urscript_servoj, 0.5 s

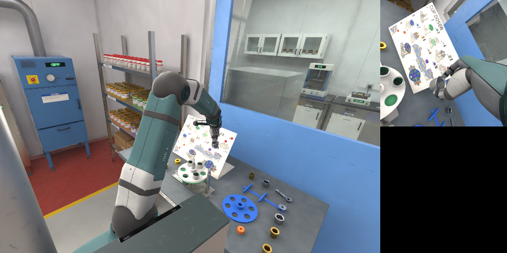R joints 67 22 99 21 -13, 301 -550 266, -11 -9 -99, 56 -83 1, 20, tips 15 22 125, 15 69 125, 6 44 63. Torso joints 718. Base. Camera -281 113 729, 71 -58 -40, -62 -78 5
servoj([1.1684, 0.3792, 1.7309, 0.3613, -0.2345])
rq_move(202)
set_thumb([0.015, 0.022, 0.125])
set_index([0.015, 0.069, 0.125])
set_middle([0.006, 0.044, 0.063])
set_torso([0.718])
set_base([0.000, 0.000, 0.0000])

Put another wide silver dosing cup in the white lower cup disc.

servoj([0.9424, 0.2924, 2.0140, 0.1765, -0.2297])
rq_move(243)
set_thumb([0.016, 0.033, 0.123])
set_index([0.017, 0.057, 0.123])
